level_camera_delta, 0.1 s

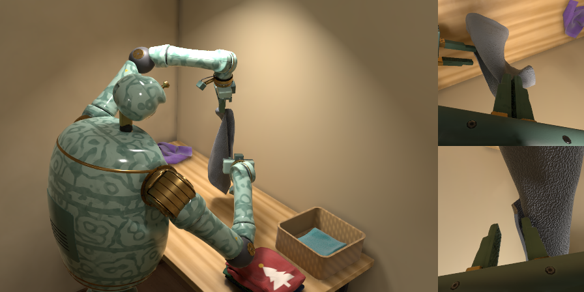R 108 797 1593, -7 23 97, -100 0 -7, 30. L 45 600 1625, 3 94 34, -20 -33 92, 2. Base. Camera 1041, 2 42 91, 100 -6 0

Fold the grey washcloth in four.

R500502512 L500500500500500500498 B500500500
